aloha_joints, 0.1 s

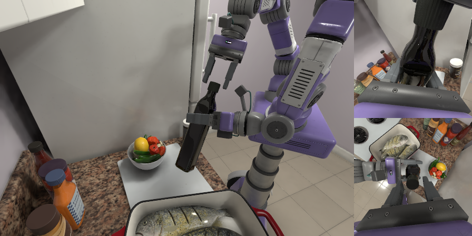R joints -55 51 18 66 -21 55 165, 295 373 378, 13 48 -87, 99 -3 13, 51. L joints 56 7 -17 137 94 71 -13, 332 428 271, 97 -12 -22, -22 -84 -49, 56. Torso joints 350. Camera 210 878 567, 32 -78 -54, -92 -39 2
[0.970, 0.114, -0.299, 2.393, 1.646, 1.236, -0.226, 0.60, -0.962, 0.884, 0.320, 1.148, -0.369, 0.967, 2.879, 0.54, 0.350]

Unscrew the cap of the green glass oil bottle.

[0.970, 0.110, -0.299, 2.394, 1.646, 1.236, -0.230, 0.50, -0.968, 0.913, 0.311, 1.143, -0.373, 0.940, 2.882, 0.54, 0.350]
